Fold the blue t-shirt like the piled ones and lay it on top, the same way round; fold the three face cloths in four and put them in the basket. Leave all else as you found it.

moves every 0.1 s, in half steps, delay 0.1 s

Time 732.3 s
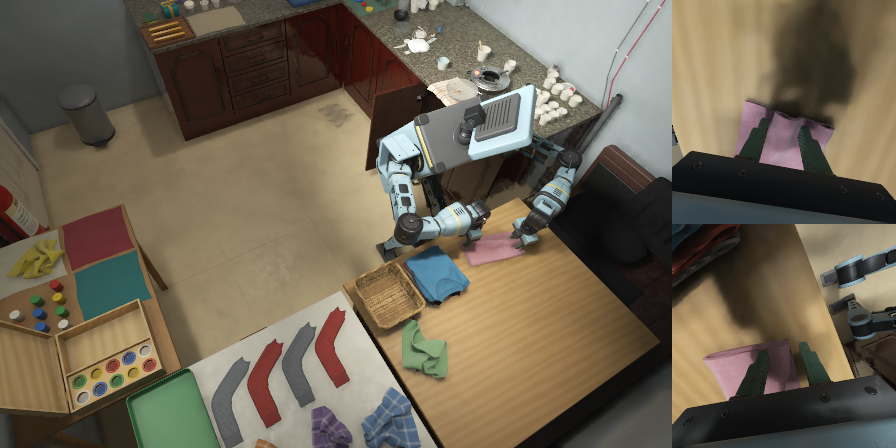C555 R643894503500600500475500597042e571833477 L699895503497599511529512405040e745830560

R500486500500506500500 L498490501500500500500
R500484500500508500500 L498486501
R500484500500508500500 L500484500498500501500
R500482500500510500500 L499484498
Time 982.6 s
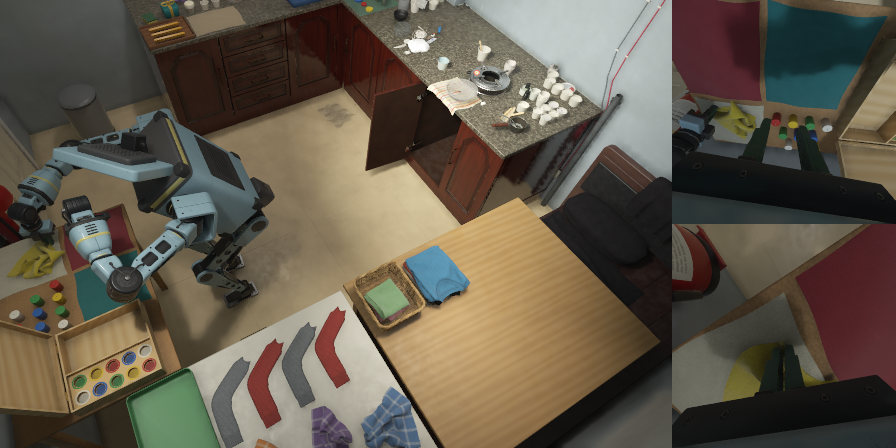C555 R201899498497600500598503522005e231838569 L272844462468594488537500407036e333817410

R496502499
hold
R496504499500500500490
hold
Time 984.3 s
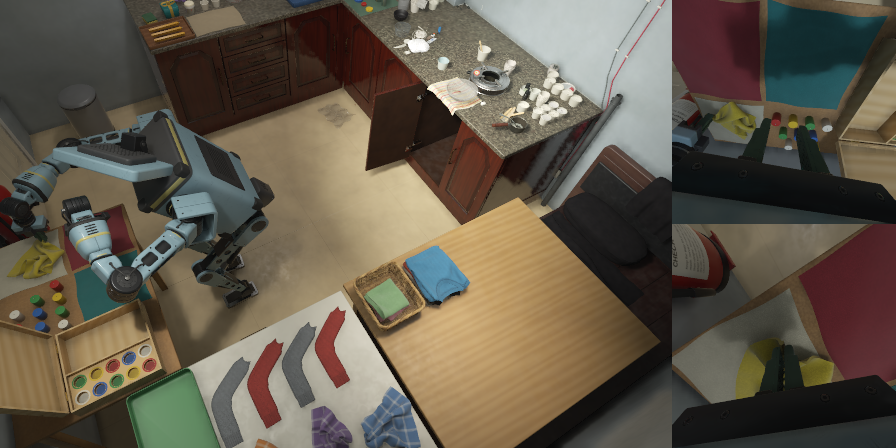C555 R199889496496600499598504521004e232834568 L271844462468594488537500407036e333817410

hold
R500500500
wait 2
R499494498498500501500
R498486494499500503500
R497478492499498504500
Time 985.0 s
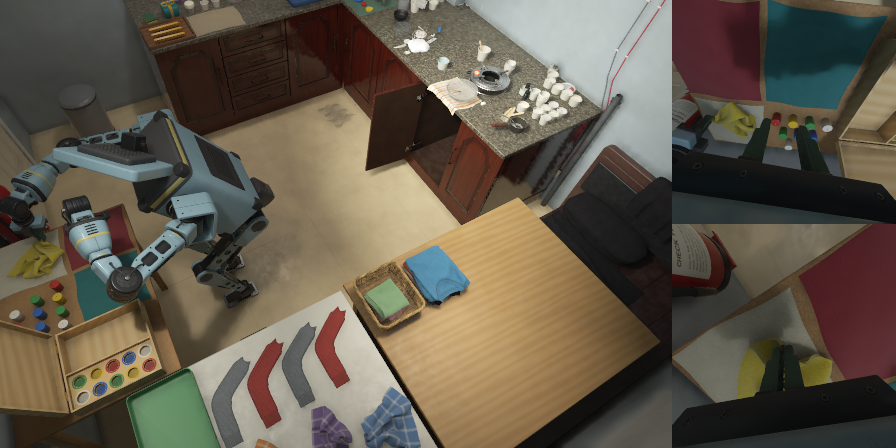C555 R199887496496600499598504521004e232833567 L271844462468594488537500407036e333817410

R499474492499498504500
R500466489499498504500
R500460487498496505500
R499454485498496507500e507466491
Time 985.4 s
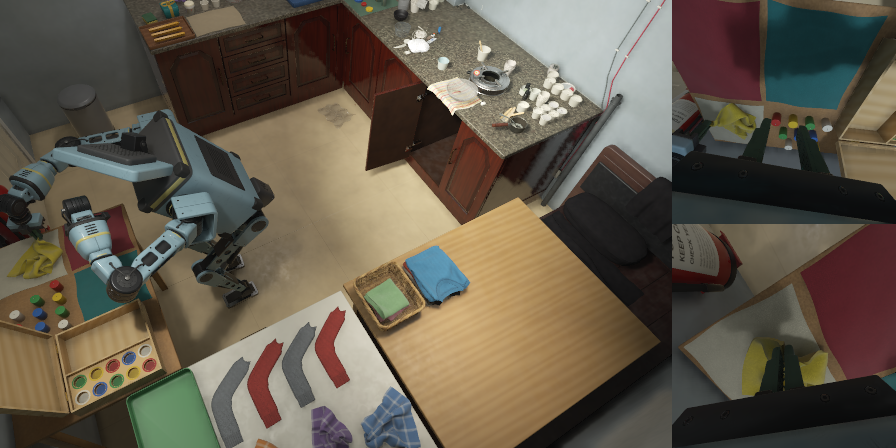C555 R199882494493600498597507522004e233830566 L271844462468594488537500407036e333817410

R499450485499496509500e509466488
R500442487497496510500e505468492
R500438489497494510500e506466498
R500438494497494510500
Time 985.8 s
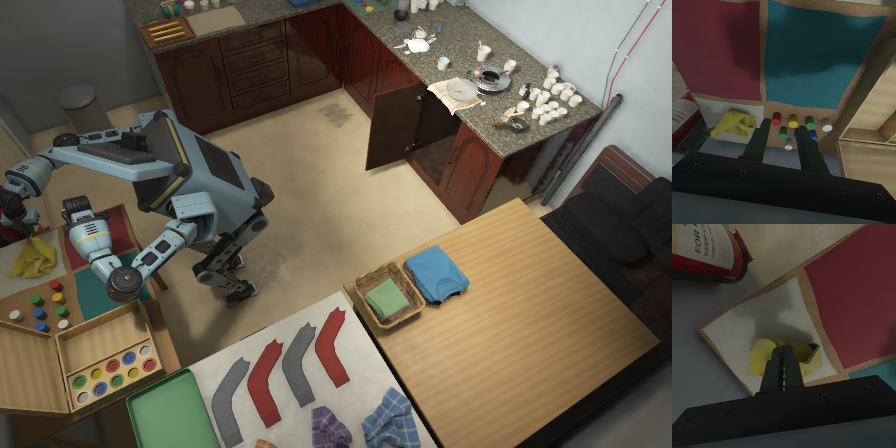C555 R199870491487599496596513525004e234823564 L271844462468594488537500407036e333817410

R502434493498494511500
R503436497496494512500
R505434496497494514500
R506434500495494515500
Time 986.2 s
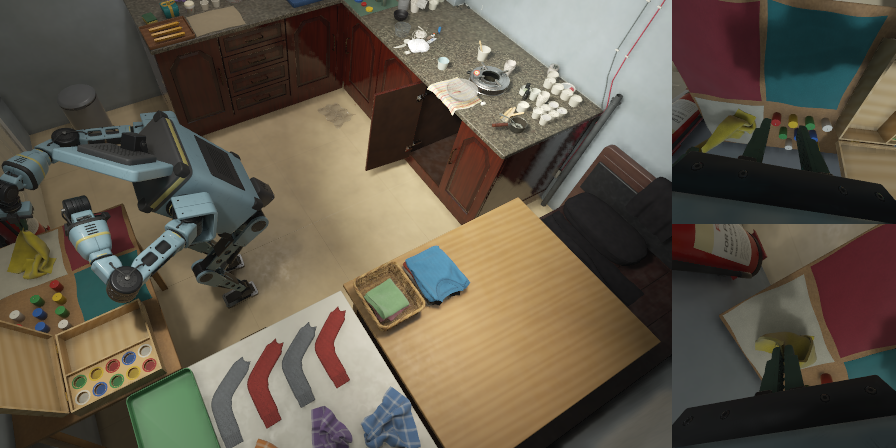C555 R199857490480598493593521529004e236816565 L272844462468594488537500407036e333817410

R508434499495494515500
R507434502495494515500
R507434502496494512500e511458513
R508436504496494512500e510458511
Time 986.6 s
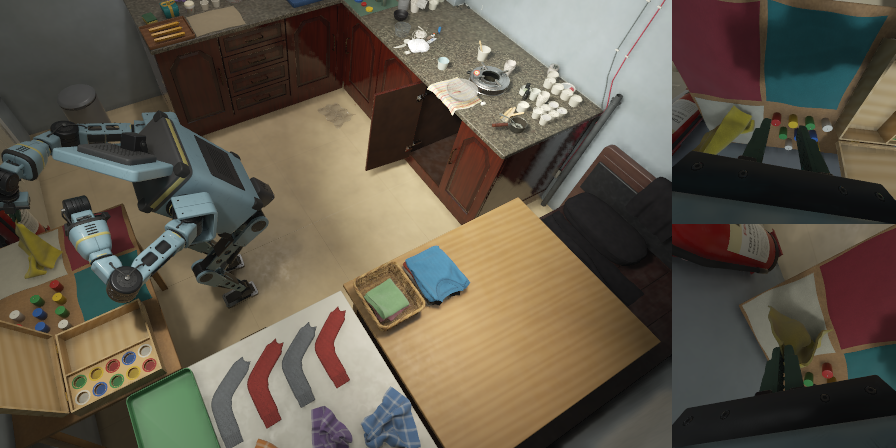C555 R201842490470595489589532532004e237809568 L271844462468594488537500407036e333817410

R510436505496494512500
R512434509497494510500
R515432512496494508500
R518432515498494507500
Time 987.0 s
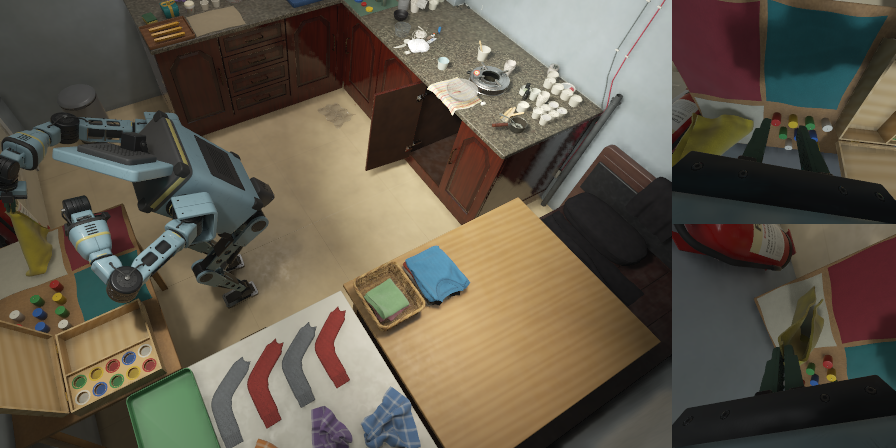C555 R203828491463592485585540535004e239801571 L271844462468594488537500407036e333817410

R520434518498494507500
R522440520498494507500
R525448521498494505500
R526460525500496500500e508476523
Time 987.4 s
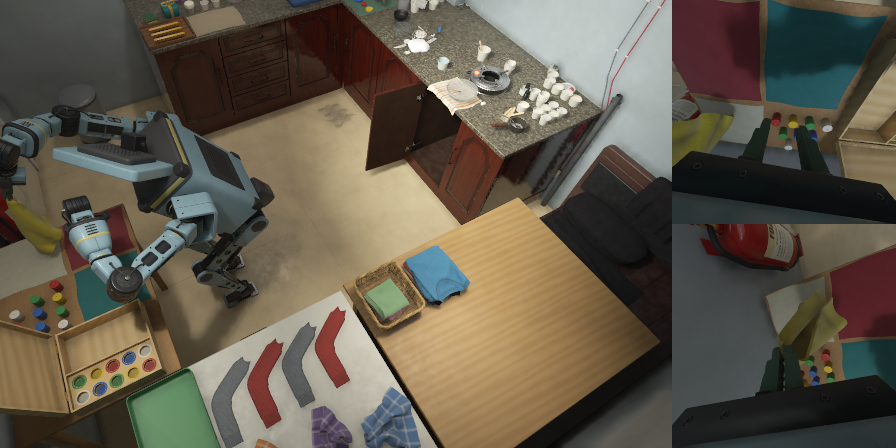C555 R207814494459589481581545538004e241795574 L271844462468594488537500407036e333817410

R529466526502496495500e510476516
R534472528505498490500e508482510
R537474531507500485500e509484507
R541476536509500484500
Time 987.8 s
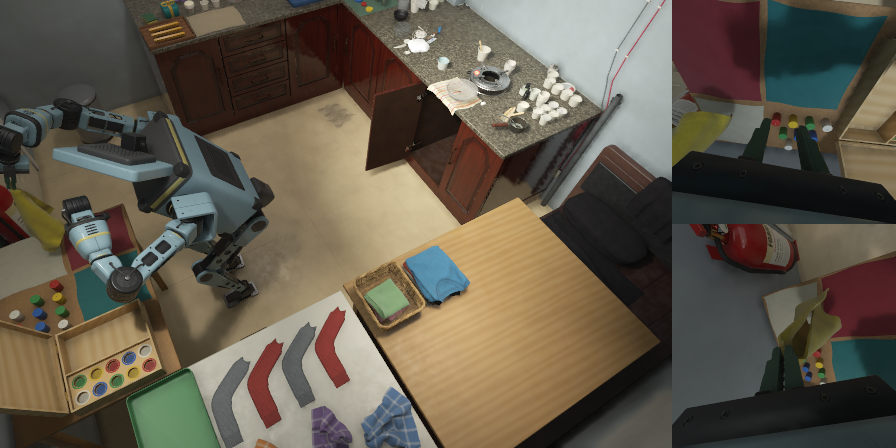C555 R213806500463591481582542540004e242791578 L272844462468594488537500407036e333817410

R546478539507498485500
R547482540508498486500
R545484541508500486500
R542488538506500487500
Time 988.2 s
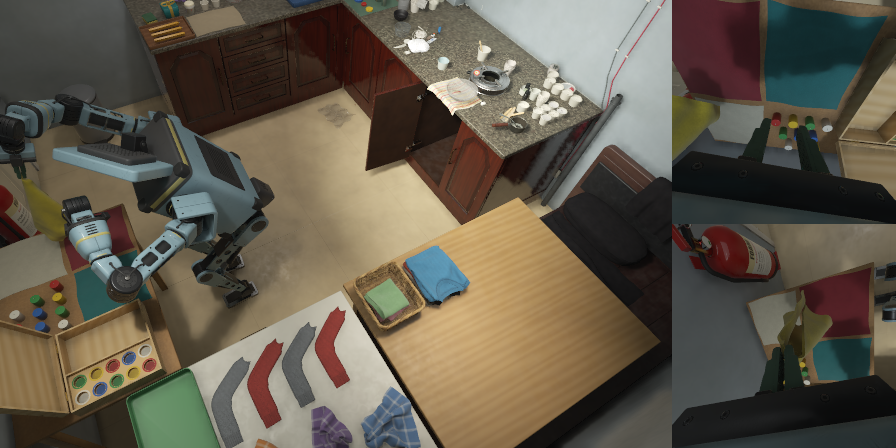C555 R223801508473595486585531542004e243788582 L271844462468594488537500407036e333817410

R540494532507500489500
R534496530505500490500e501494519
R529498526505500492500e502492518
R522498520504500492500e503494514
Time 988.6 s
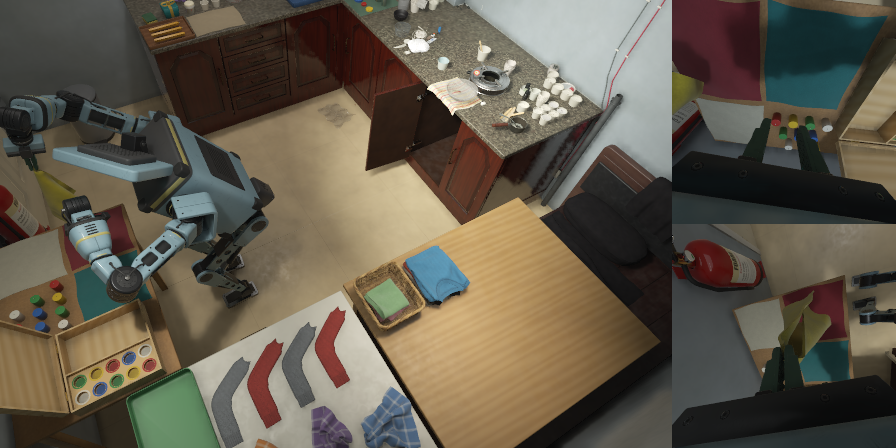C555 R231799516480598490588522543004e243787586 L271844462468594488537500407036e333817410

R517500513502500495500e503496514
R509500507
hold
R500500500
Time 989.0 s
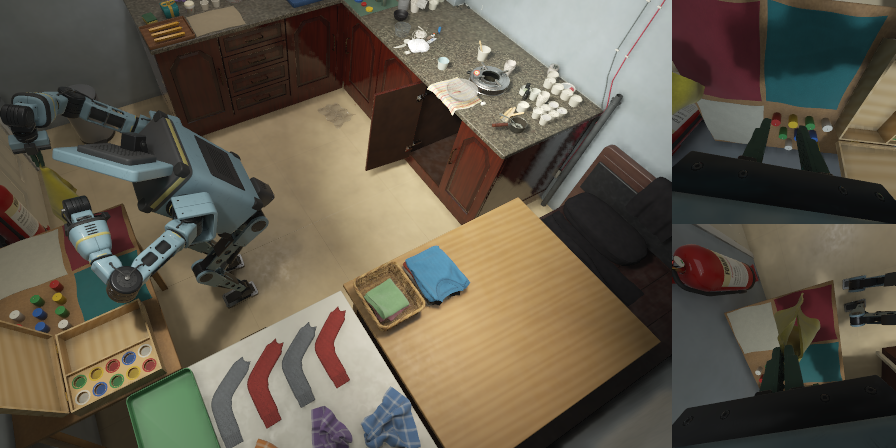C555 R235799519484598492588518543004e244786589 L271844462468594488537500407036e333817410

hold
hold
hold
hold
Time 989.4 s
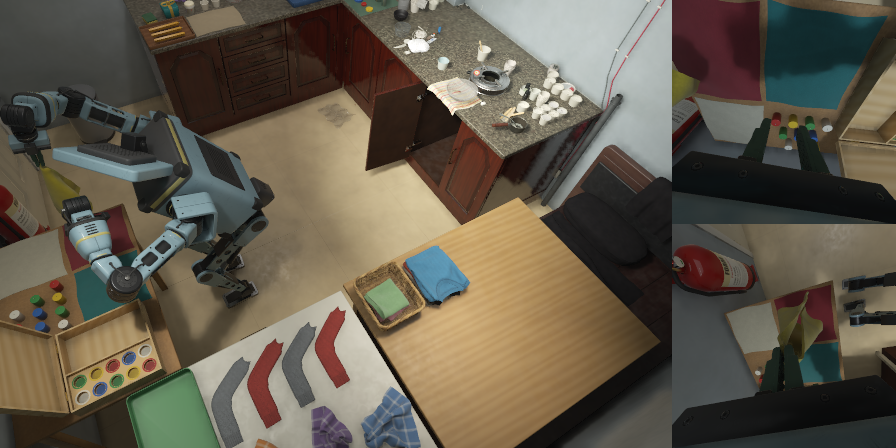C555 R235799519484598492588518543004e244786589 L271844462468594488537500407036e333817410

hold
hold
hold
hold
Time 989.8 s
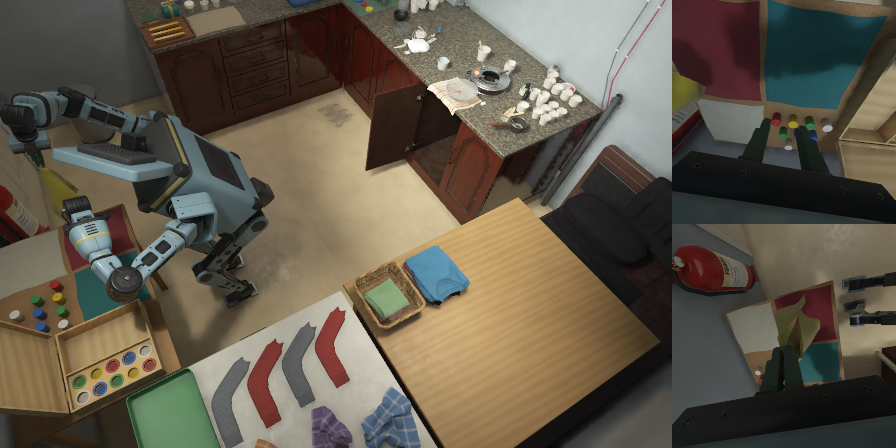C555 R235799519484598492588518543004e244786589 L271844462468594488537500407036e333817410

hold
hold
hold
B496500501
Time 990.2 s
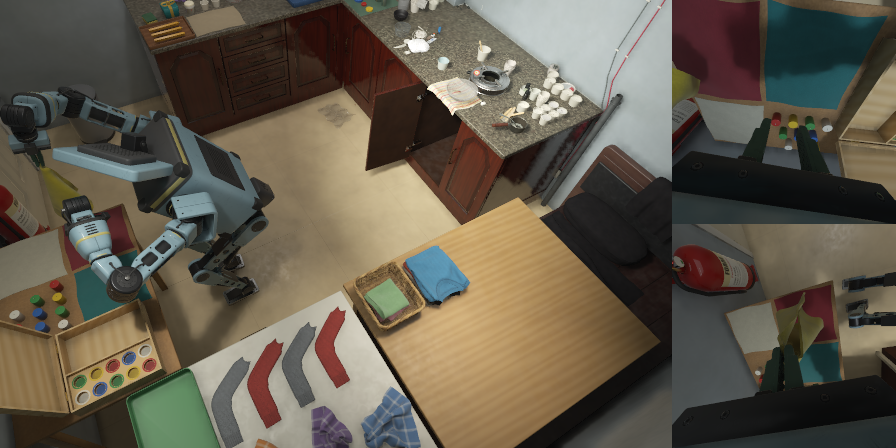C555 R235799519484598492588518543004e244786589 L271844462468594488537500407036e333817410

B487501503
B475502506
R508496504500500500500 B464502509
B454503512
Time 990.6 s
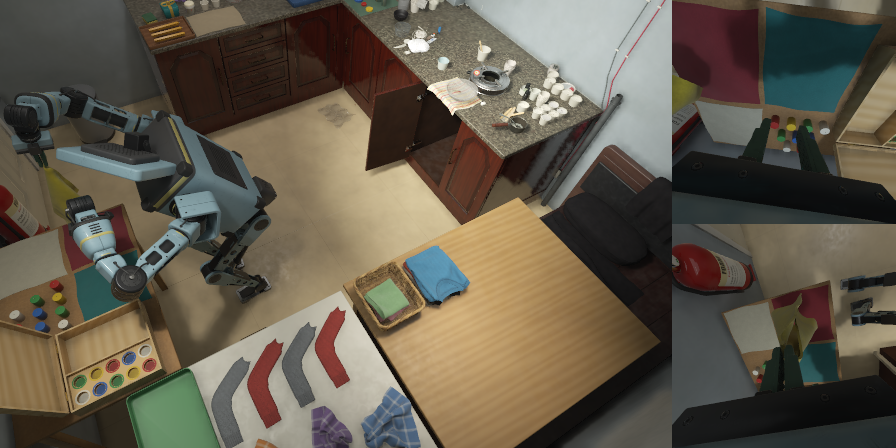C555 R239800520484598492588518544004e248786589 L276844463469594487538500407036e339817412

B446503514
B440503516
B436503517
B434504517
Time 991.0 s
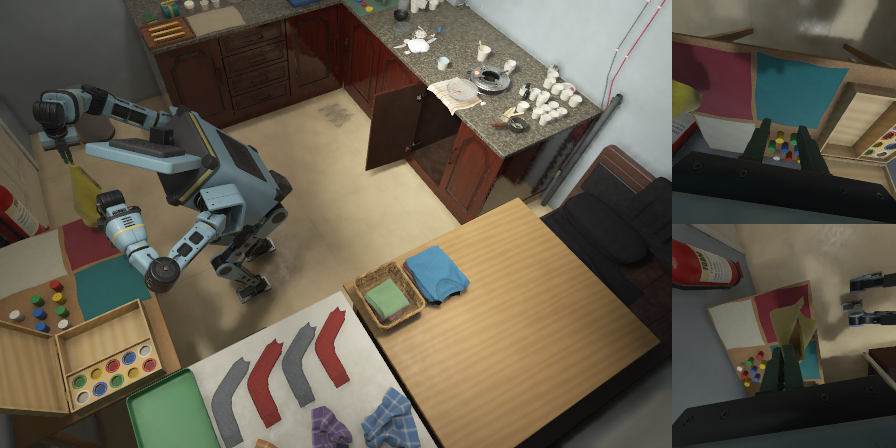C555 R262799524484598491586518548004e267786594 L301844469469594486541500409036e366817420

B435504517
B438503516
B443503515
B449503513
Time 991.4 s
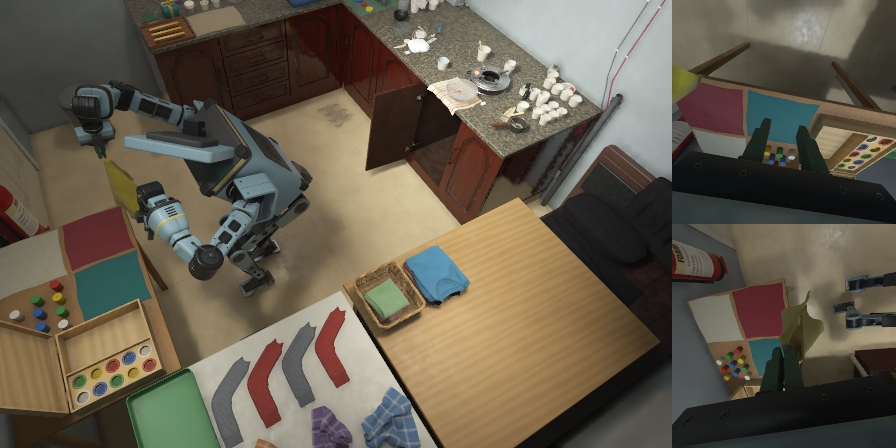C555 R290799531485598491584518552004e291786601 L332844478470594485546500411036e398817432

B458502511
B469502508
R495502498 B480501505
B491501502
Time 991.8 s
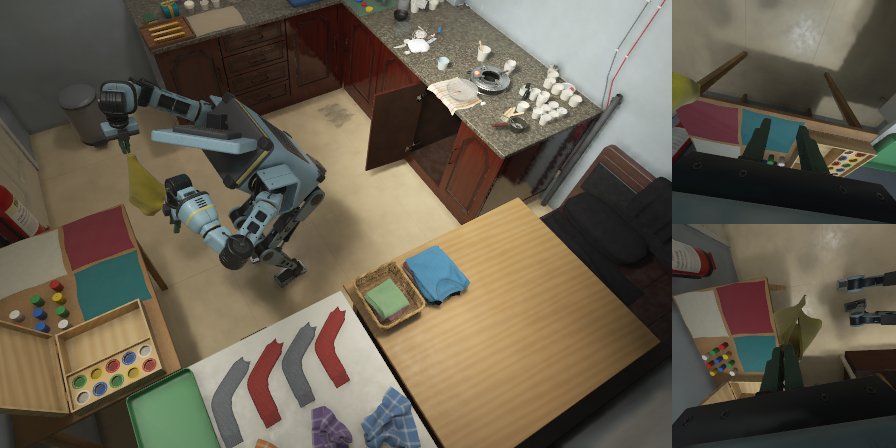C555 R308799537485598490582518555004e307786606 L352844485470594483549500413036e420817441

B496502503
B495505507
B489509512
B482513517
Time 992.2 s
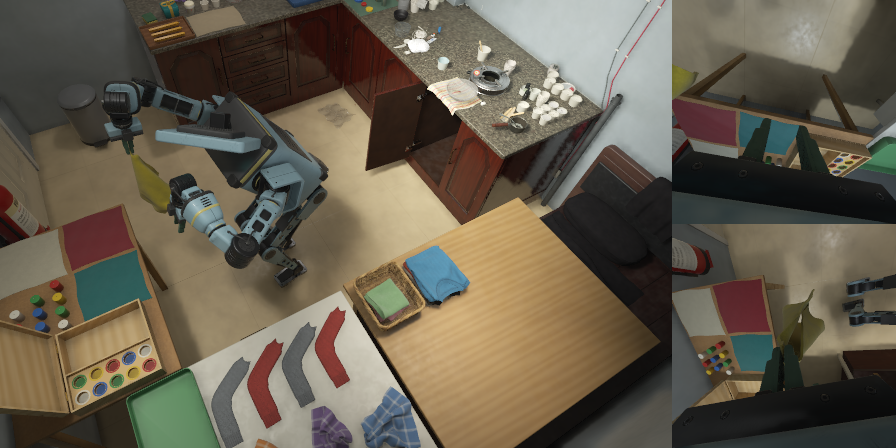C555 R311799536486598490581518556004e310786606 L355844484471594483550500413036e424817442

B476516522
B471519527
B467522532
B463525536
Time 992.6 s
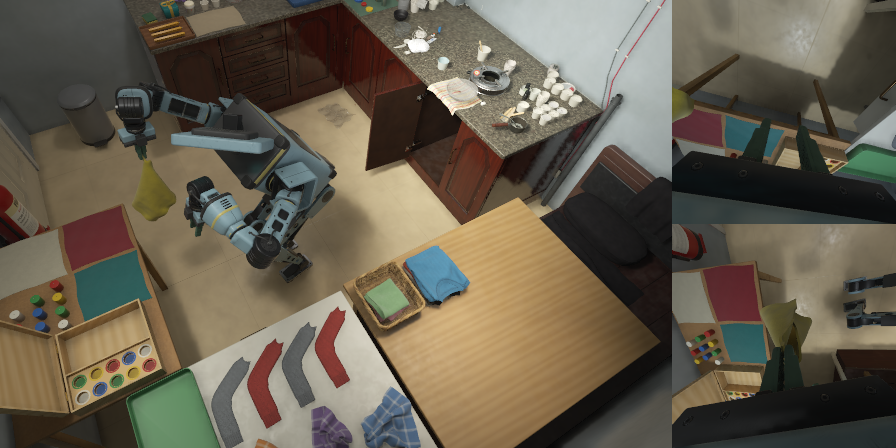C555 R326799528486598489577518561004e320786598 L374844480472594481556500417036e445817443

B459528540
B455530543
B452531546
B450533548
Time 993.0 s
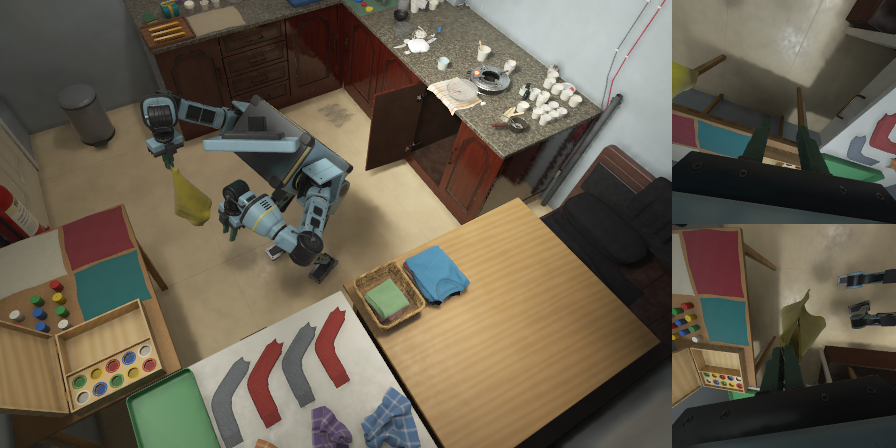C555 R355799517488598488570518570004e341786586 L408844475474594478565500424036e483817446

B448534550
B447535552
B446535553
B445536553
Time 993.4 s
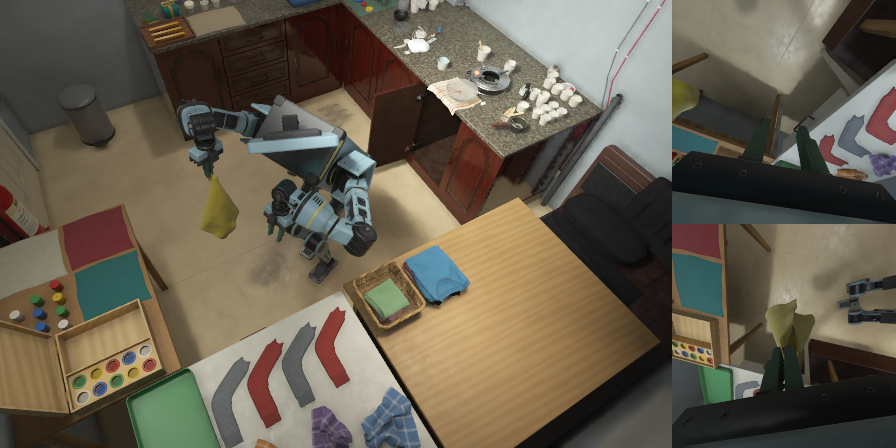C555 R392799509490598486558518579004e368786574 L451844475478594474576500435036e530817458

B445536553
B446536552
B447535551
B449533549
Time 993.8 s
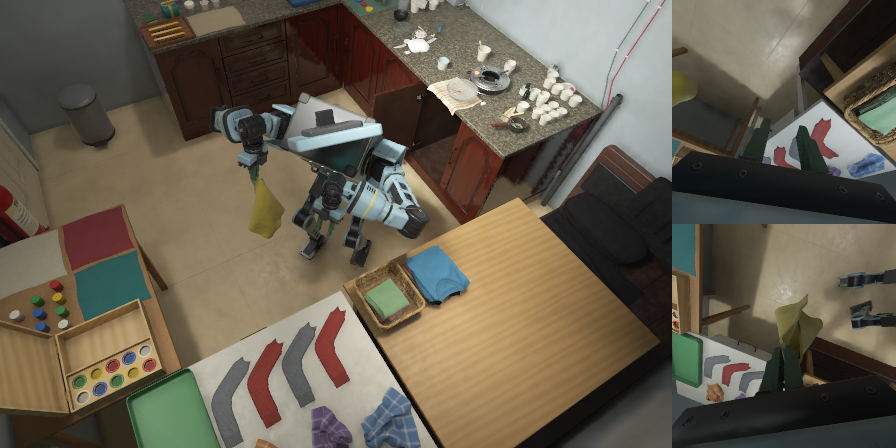C555 R434799506492598484545518588004e399786567 L497844482482594471585500448036e577817478

B452532547
L498500501 B455530544
B458528541
B462526537
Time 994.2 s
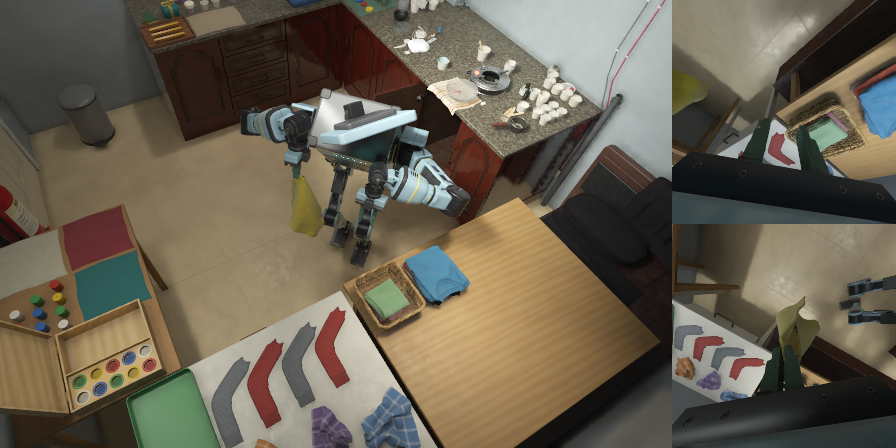C555 R470799509494598483532518593004e427786564 L537844494486594469592500460036e617817501

B466523533
B470520529
B475517525
B480514519
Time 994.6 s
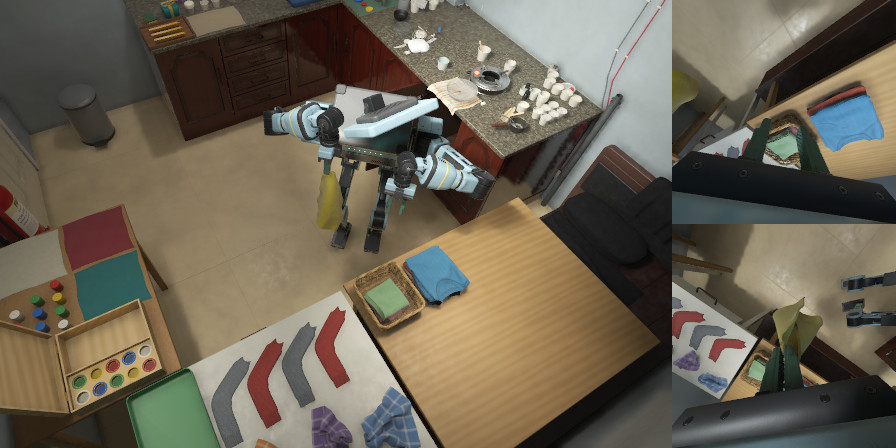C555 R496799515496598483522518596004e448786565 L564844507489594468595500470036e642817522

B486511514
B491507509
B496503505
B499502504
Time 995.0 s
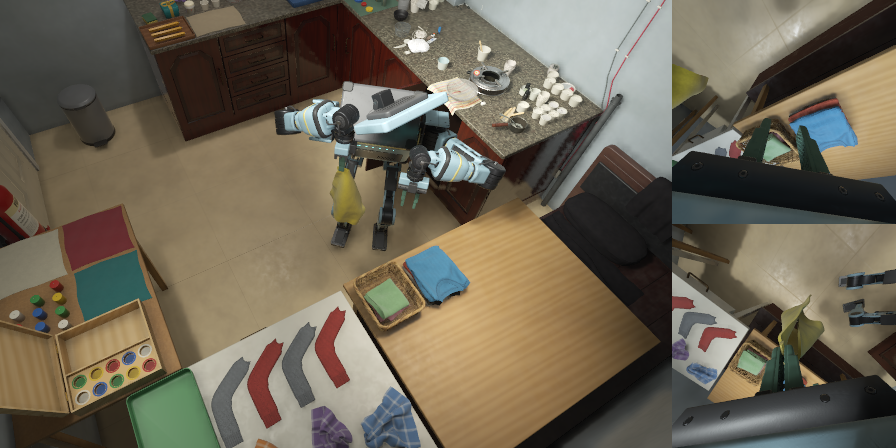C555 R508799518497598482518518597004e457786566 L576844513491594467597500474036e654817532

B501506508
B501512515
B500517522
B499522529
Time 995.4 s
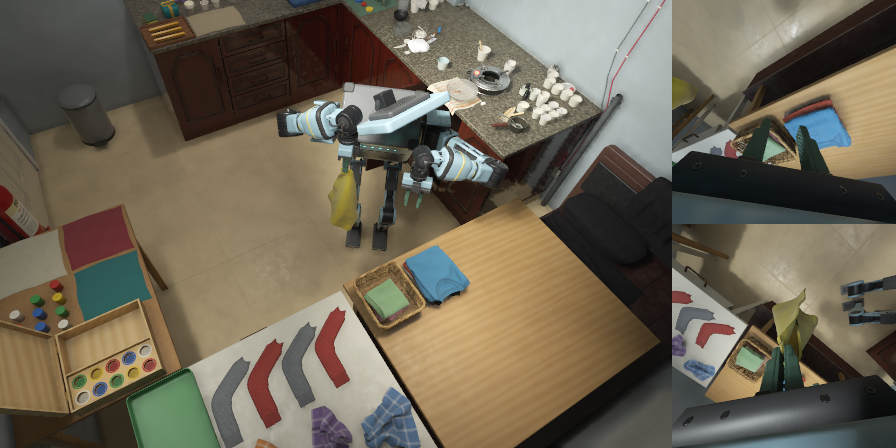C555 R512799516498598482515518597004e461786563 L580844513492594467597500477036e658817534

B499526534
B500529539
B500532543
B499534546
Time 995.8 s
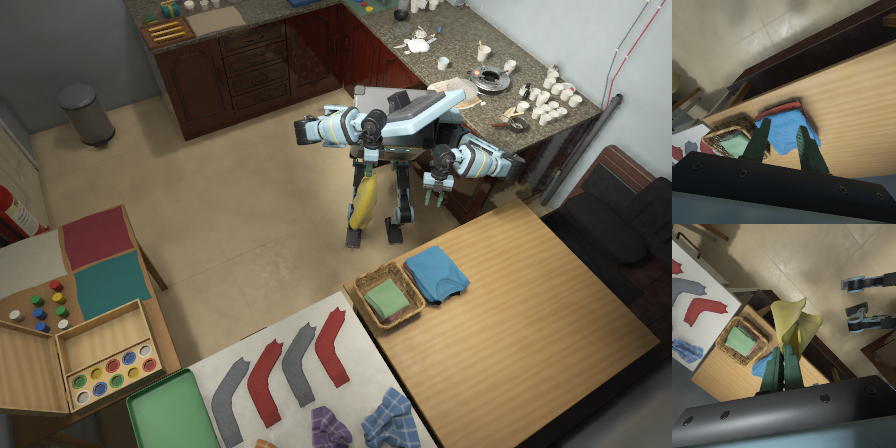C555 R535799511499598482506518598004e479786553 L603844515495594466599500487036e679817544

B499536548
B499537549
B499537550
B499536549
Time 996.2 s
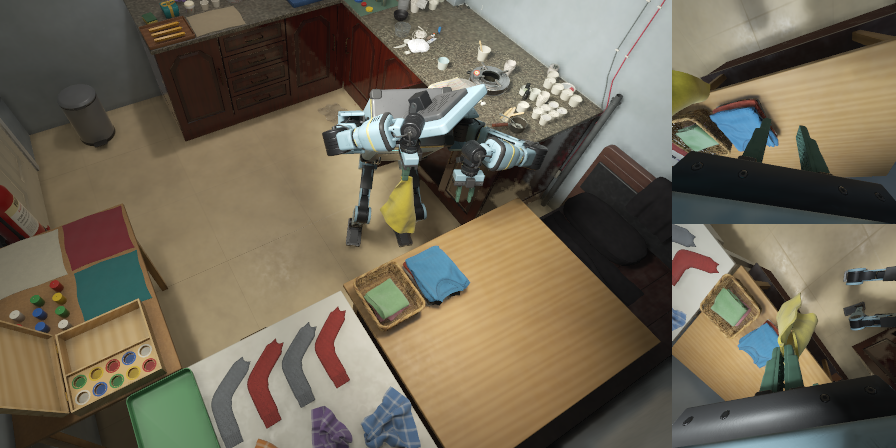C555 R569799508502598482491518598004e507786541 L635844521500594466600500501036e706817560

B499535548
B499533545
B500531541
B500528537
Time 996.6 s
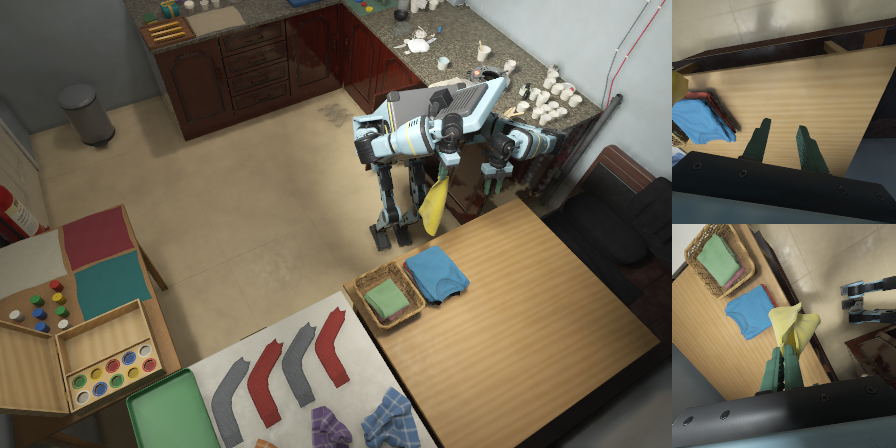C555 R602799509504598483477518596004e537786533 L666844532505594466599500515036e730817581

B500524532
B500520527
B500515521
B500510514
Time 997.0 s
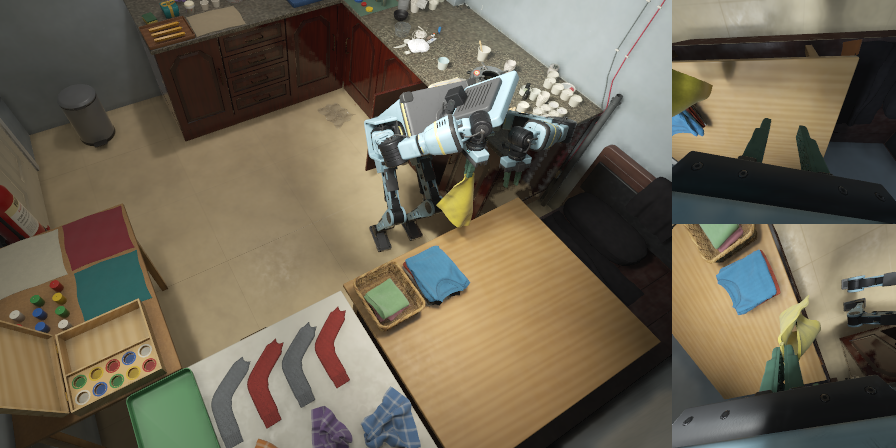C555 R626799513506598483468518593004e558786530 L687844542508594467597500525036e745817597

B500505507
hold
hold
hold
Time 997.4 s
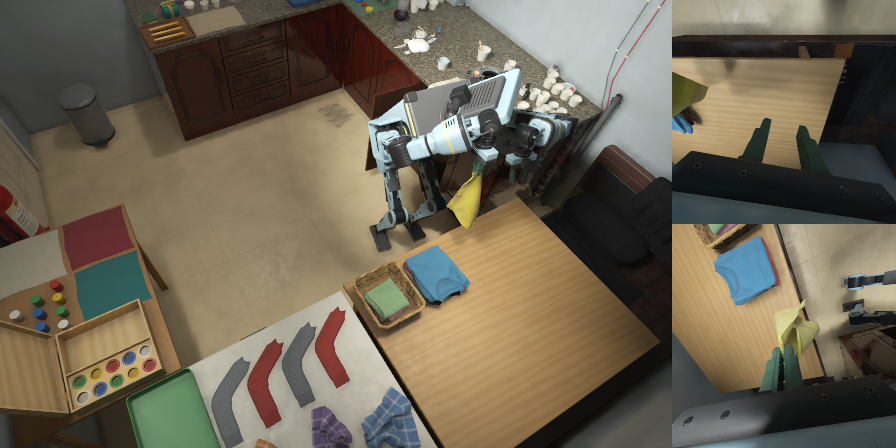C555 R632799515506598483465518592004e563786530 L692844546509594467596500528036e749817602

hold
hold
hold
B504500502
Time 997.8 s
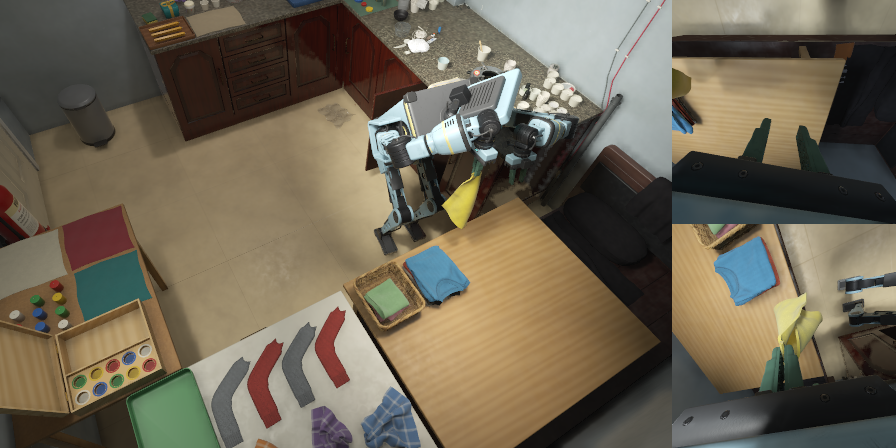C555 R631799515506598483465518592004e563786530 L692844545509594467596500528036e749817602

B516500507
B531500514
B545500520
B552501523
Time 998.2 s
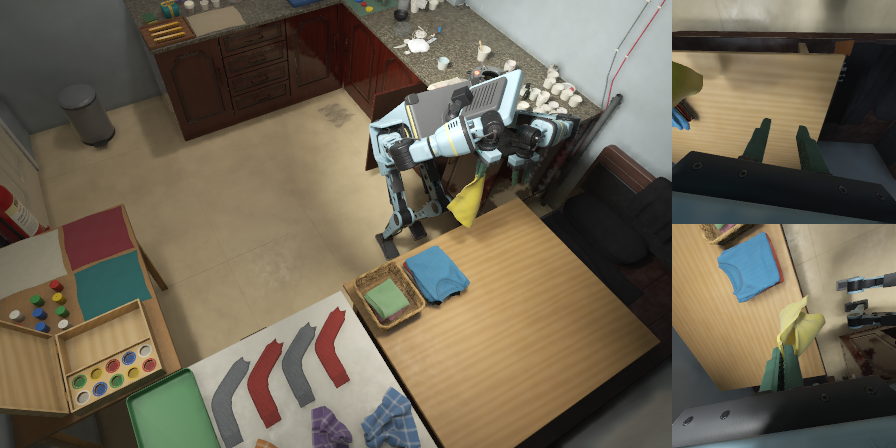C555 R636798510507598483464518591004e567786523 L695843542510594467595500530036e752817599

B552501522
B544501519
B531500514
B514500507
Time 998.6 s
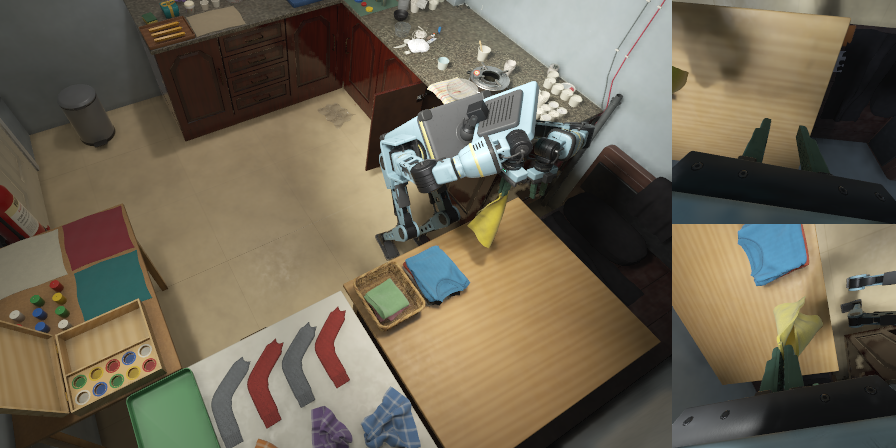C555 R653799490508598484458517589004e584786500 L711844526512594468593500536036e763817588

hold
hold
hold
hold
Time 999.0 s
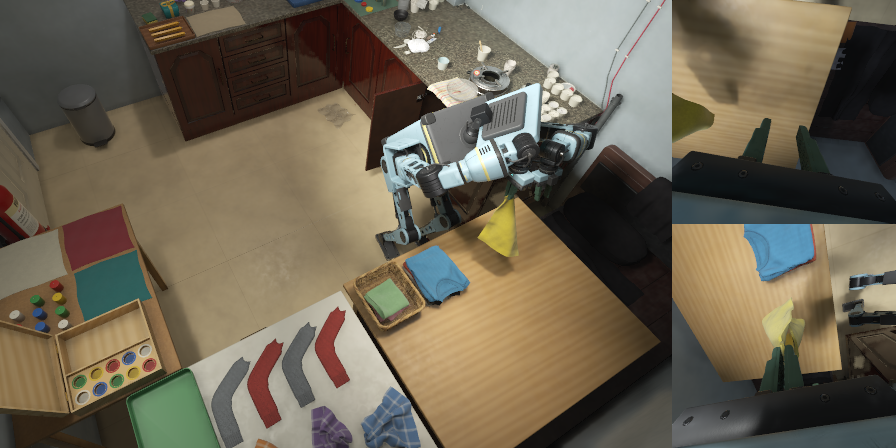C555 R656799489508598484457518588004e586786497 L713844525512594468593500537036e764817587

hold
hold
hold
hold
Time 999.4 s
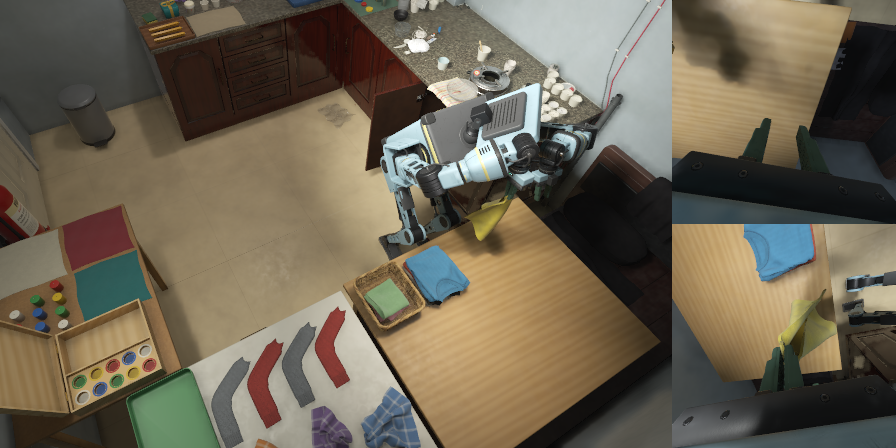C555 R656799488508598484457518588004e586786497 L713844525512594468593500537036e764817587

hold
hold
hold
hold
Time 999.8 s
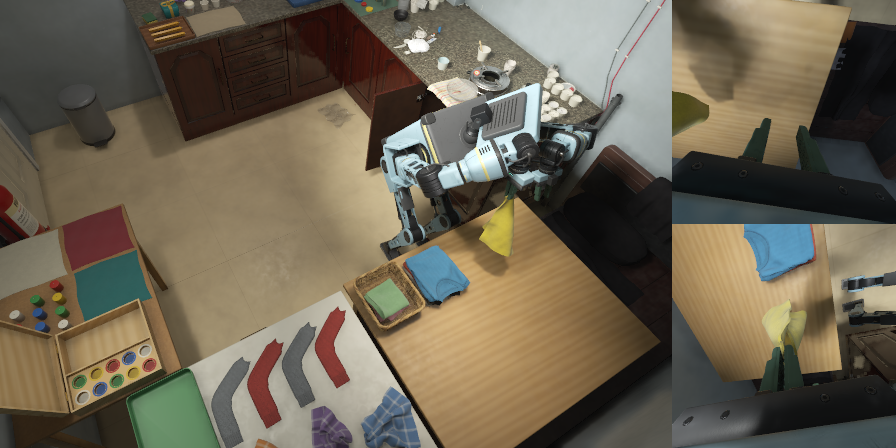C555 R656799488508598484457518588004e586786497 L713844525512594468593500537036e764817587

hold
hold
hold
hold
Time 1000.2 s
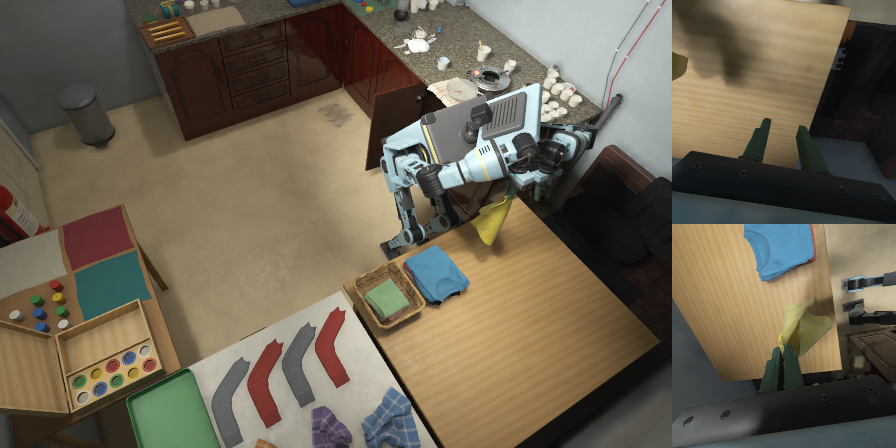C555 R656799488508598484457518588004e586786497 L713844525512594468593500537036e764817587

hold
hold
hold
hold
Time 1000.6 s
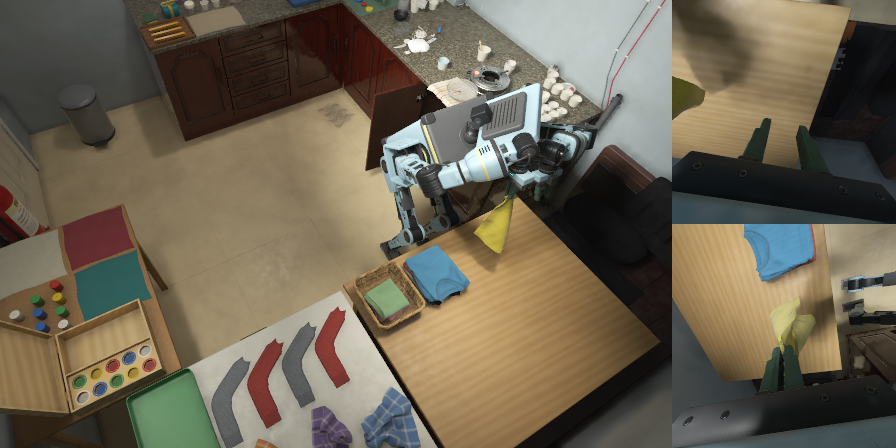C555 R656799488508598484457518588004e586786497 L713844525512594468593500537036e764817587

hold
hold
hold
hold
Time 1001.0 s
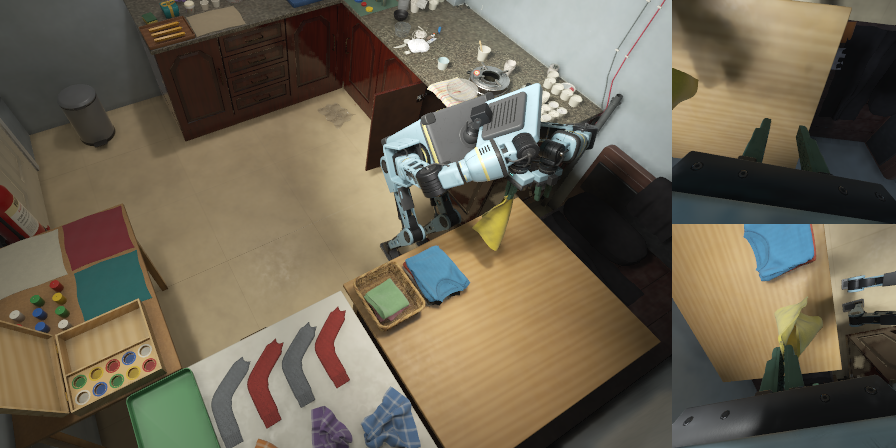C555 R656799488508598484457518588004e586786497 L713844525512594468593500537036e764817587

hold
hold
hold
hold
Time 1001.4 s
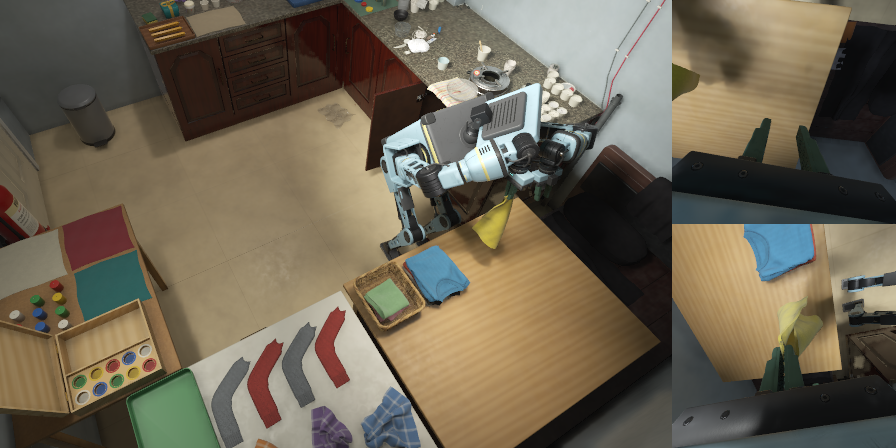C555 R656799488508598484457518588004e586786497 L713844525512594468593500537036e764817587

hold
hold
hold
hold
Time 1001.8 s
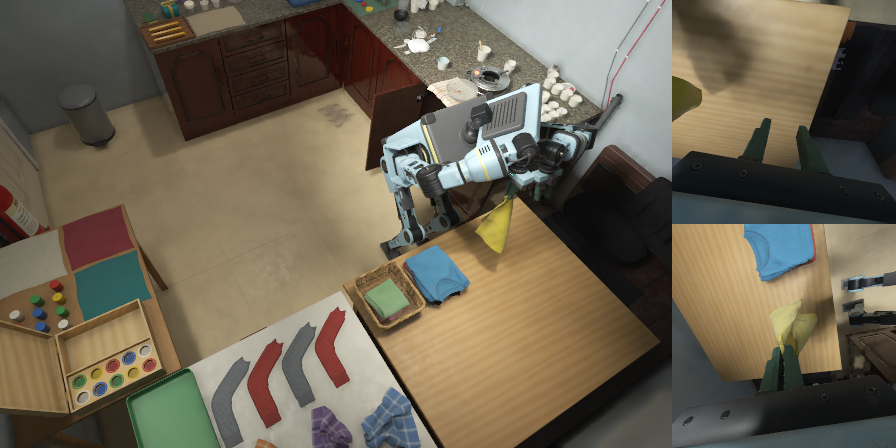C555 R656799488508598484457518588004e586786497 L713844525512594468593500537036e764817587

hold
hold
hold
hold
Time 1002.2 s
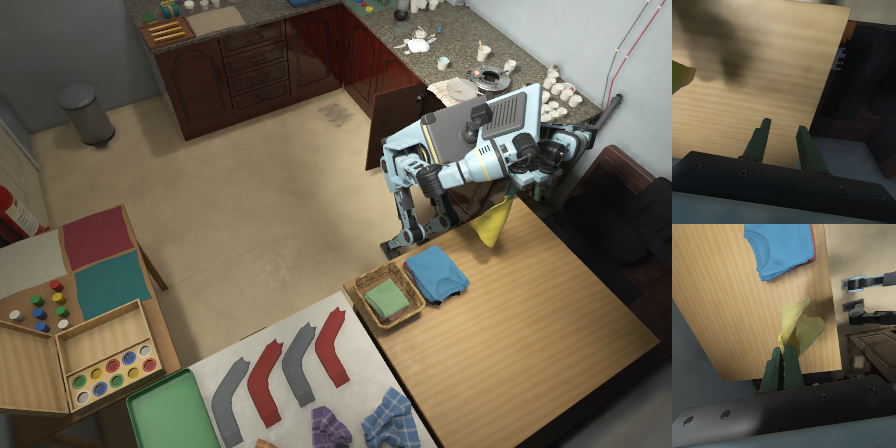C555 R656799488508598484457518588004e586786497 L713844525512594468593500537036e764817587

hold
hold
hold
hold
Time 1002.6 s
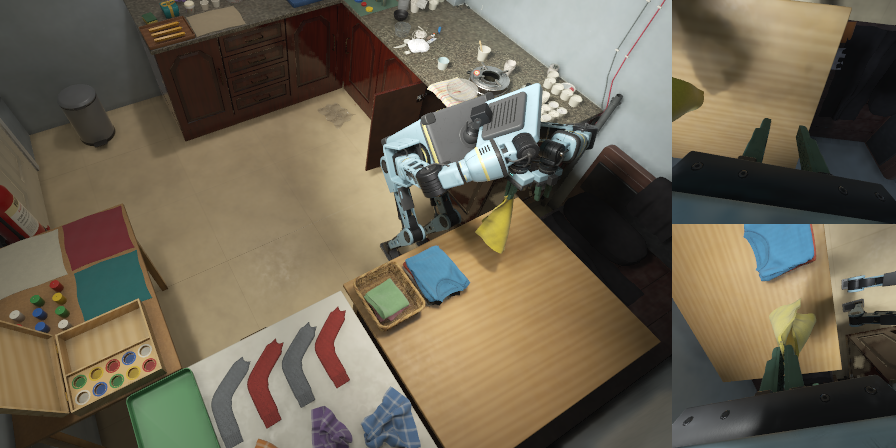C555 R656799488508598484457518588004e586786497 L713844525512594468593500537036e764817587

hold
hold
hold
hold
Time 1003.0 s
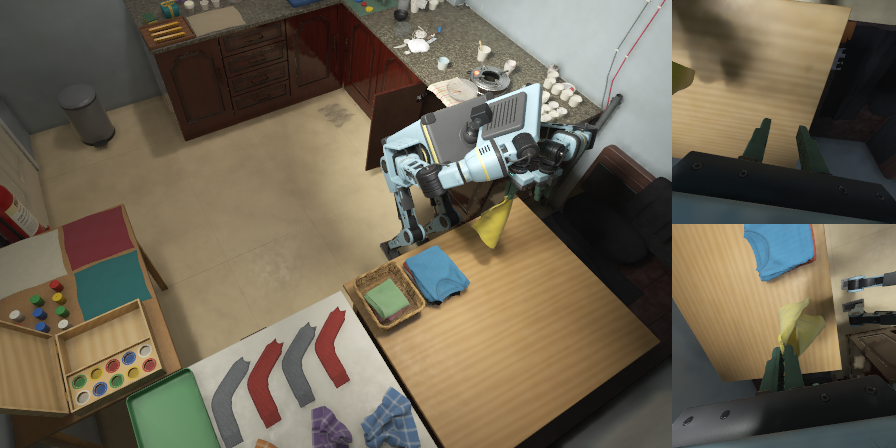C555 R656799488508598484457518588004e586786497 L713844525512594468593500537036e764817587

hold
hold
hold
hold
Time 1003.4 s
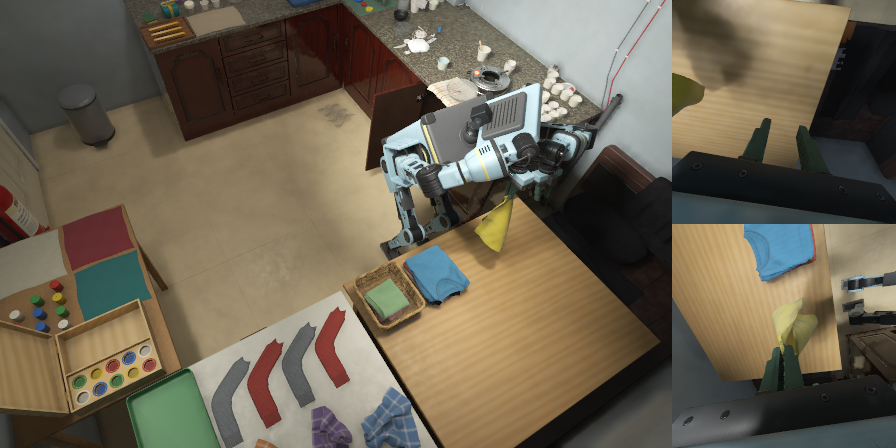C555 R656799488508598484457518588004e586786497 L713844525512594468593500537036e764817587

hold
hold
hold
hold
